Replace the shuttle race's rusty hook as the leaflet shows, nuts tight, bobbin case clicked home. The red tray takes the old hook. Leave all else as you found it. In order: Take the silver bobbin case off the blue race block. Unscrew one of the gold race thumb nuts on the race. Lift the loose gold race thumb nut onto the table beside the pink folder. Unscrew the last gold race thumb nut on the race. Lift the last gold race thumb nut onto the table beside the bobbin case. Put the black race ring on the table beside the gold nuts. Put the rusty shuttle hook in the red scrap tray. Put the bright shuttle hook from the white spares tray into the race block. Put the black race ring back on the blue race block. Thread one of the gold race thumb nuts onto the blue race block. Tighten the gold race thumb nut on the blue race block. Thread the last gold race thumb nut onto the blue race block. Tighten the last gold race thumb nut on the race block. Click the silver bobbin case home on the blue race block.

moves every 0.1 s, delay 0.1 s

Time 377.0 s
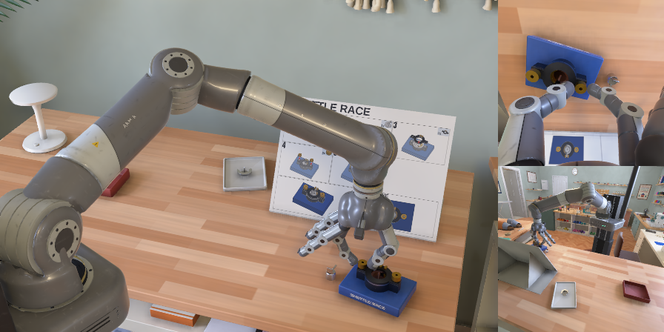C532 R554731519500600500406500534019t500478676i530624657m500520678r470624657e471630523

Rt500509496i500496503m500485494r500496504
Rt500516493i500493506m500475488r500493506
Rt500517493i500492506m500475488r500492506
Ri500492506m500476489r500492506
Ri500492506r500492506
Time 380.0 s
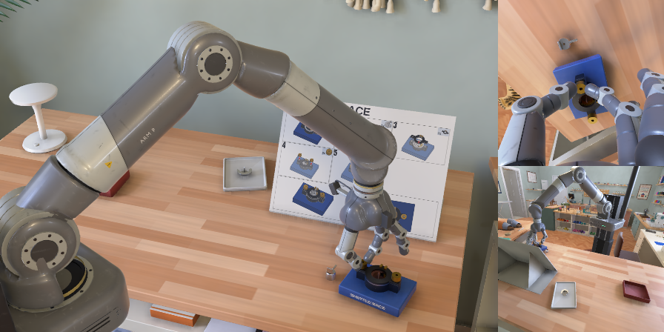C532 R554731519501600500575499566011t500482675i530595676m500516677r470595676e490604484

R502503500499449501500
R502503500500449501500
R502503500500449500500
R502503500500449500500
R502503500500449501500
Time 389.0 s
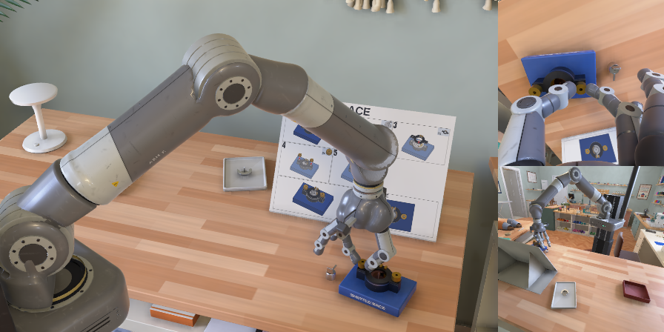C532 R554731519500600500419500559013t500480675i530595676m500517678r470599675e497605467

R502500501500449500500t500503499m500495498
R503498501500453500500t500499500m500501500
R503498501500471500500t500498500m500502500
Rt500497500m500503500
R502501501t500497500
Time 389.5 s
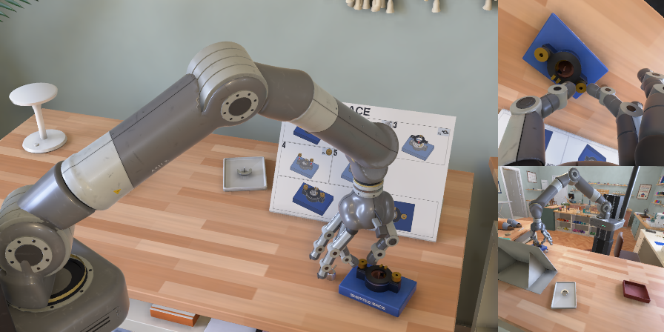C532 R554730519500600500401500487017t500479675i530595676m500519678r470599675e499606461

Ri500504498m500503500r500503498
R502501500500504501500t500498500i500515492m500503500r500514491
R503502500500522501500i500520489r500515490
R503503501500541500500t500498500i500519488r500516489
R502502502499550500500i500515489r500513490
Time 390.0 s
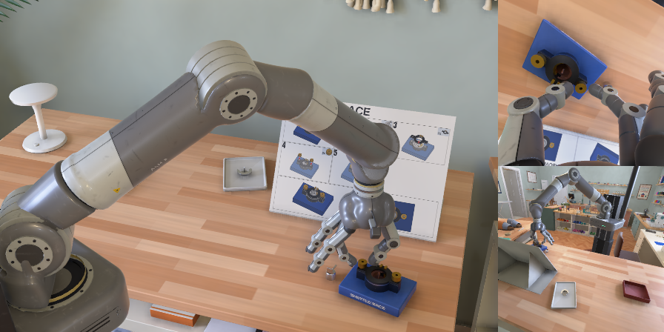C532 R554730518500600500401500511024t500476675i530611667m500523678r470612667e499606462

R502501501499551500500i500510492r500510492
R503502500500551500500i500506495r500506495
R503502500500551500500
R502501501500551501500
R502501501500551500500i500501499r500501499
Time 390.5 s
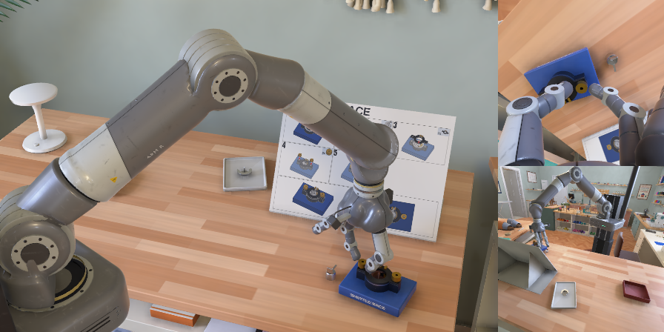C532 R554730518500600500455500589025t500475675i530624658m500523678r470624658e496604470

R502502501499551500500
R502502501500551501500
R502502500500551500500
R503502500499550500500
R502502501500550500500
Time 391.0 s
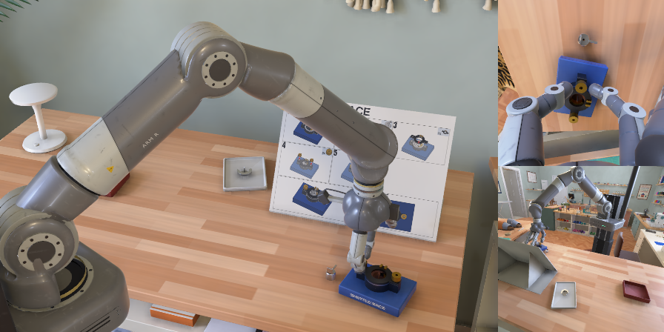C532 R554730518500600500551500586025t500475675i530624657m500523678r470624657e492603479

R502502501500551500500
R502502500500551501500
R502502501500551501500
R503502501499551500500
R503502501499550500500
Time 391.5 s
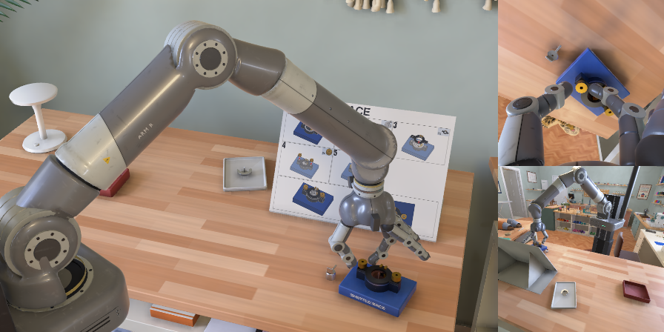C532 R554730519500600500600500504025t500475675i530624657m500523678r470625657e488604488

R502502501500550500500
R502502500500551500500
R502502501500551500500
R502502501499551500500e461497540
R503503501499551500500
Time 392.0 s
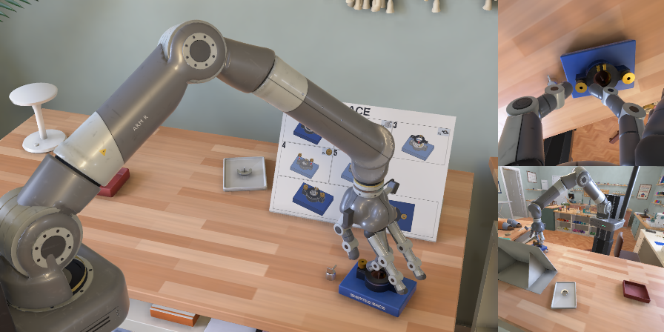C532 R554730519500600500558500419025t500475675i530624657m500523678r470625657e483607498

R503503501500550500500
R503502500500550500500
R502502500499551500500
R502503501499551500500
R503504502500550500500
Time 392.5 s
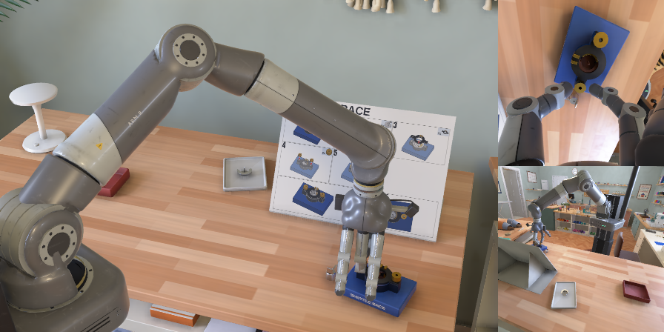C532 R554730518500600500464500407025t500475675i530624657m500523678r470625657e478614508

R503503501500550500500
R503502500500551500500
R502503500500551500500
R502506501499551501500t500503500m500496500
R503506501499551501500
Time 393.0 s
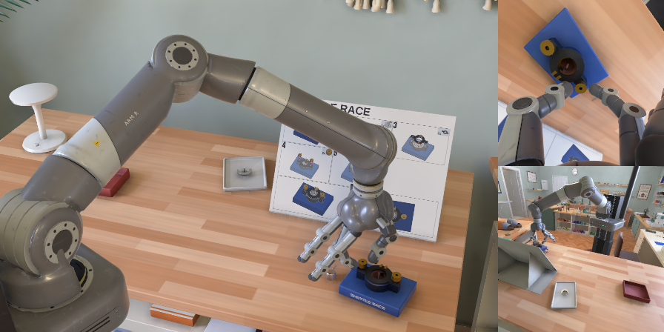C532 R554731518500600500402500479025t500475675i530624657m500523678r470625657e474622517

R503504501500547500500t500503501m500495500
R502502501500528500500t500503501m500496500
R502502500499509500500t500504500
Rt500502499m500496498r500499501
Rt500507497i500494505m500487495r500495505
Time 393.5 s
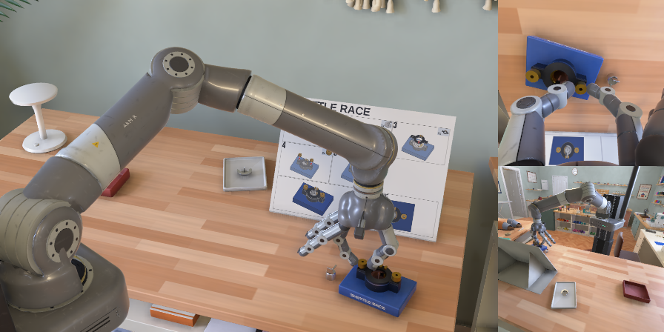C532 R554731519500600500406500535017t500478676i530624657m500519678r470625657e471630522

Rt500511495i500493506m500480491r500493506
Rt500512495i500492506m500480491r500493506
R503502500500488500500t500512495i500492506m500480491r500492506
R503501500500467500500t500513495i500492506m500479491r500492506
R503501500500453501500i500492505r500492506
